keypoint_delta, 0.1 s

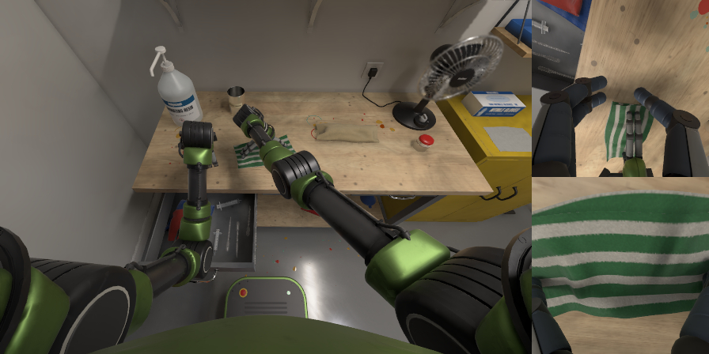R -7 739 596, -1 100 1, -96 -1 -28, 126, tips 0 -103 127, 12 102 129, -12 102 129. L -210 626 476, -2 100 9, -29 -9 95, 35, tips 0 26 145, 12 -25 147, -12 -25 147. Base. Head 0 58. Camera 1638, 0 85 53, 100 0 0

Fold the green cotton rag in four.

R500503500499501500499501500t500500500i500500500m500500500 L500500500501500496499500504t500500500i500499500m500500500 B500500500
